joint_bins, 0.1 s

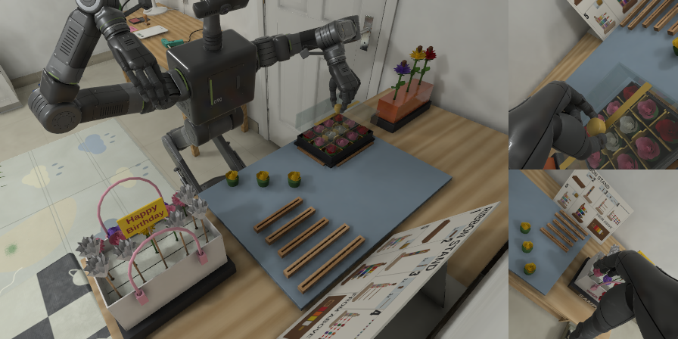R joints 151 73 -69 115 -68 116 -136, 296 -324 355, 0 0 -100, 99 11 0, 96, tips 15 -12 123, 21 106 124, 4 106 125, -13 107 122, -28 104 102. L joints 115 61 -80 125 80 -82 53, 461 203 158, 0 0 -100, -98 21 0, 13, tips 16 -26 124, 15 -63 125, 7 -45 64, -10 -42 58, -22 -41 52. Torso joints 173. Base. Camera 1020 -546 723, -60 42 -67, 62 78 -6

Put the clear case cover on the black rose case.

128 128 128 128 128 128 128 255 128 128 128 128 128 128 128 128 128 128 128 128 128 128 128 125 128 127 130 125 130 130 0 128 128 128 128 128 128 128 128 128 128 128 128 128 128 128 128 128 128 128
